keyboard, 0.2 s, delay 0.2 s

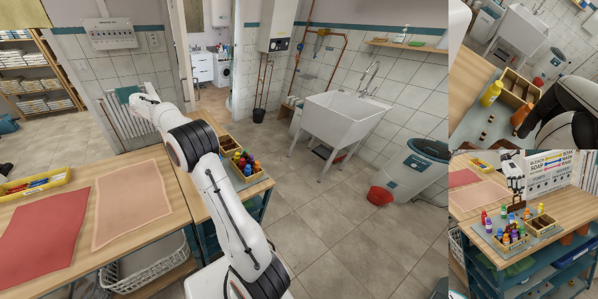R -195 528 676, 8 100 2, 92 -9 39, 14, tips 22 41 176, 22 90 178, 9 61 105, -14 57 93, -31 56 84. Base. Camera 670, 0 65 76, 100 0 0

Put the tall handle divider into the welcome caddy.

> f4 w1 x9 thumb 0 3 0 index 1 -4 0
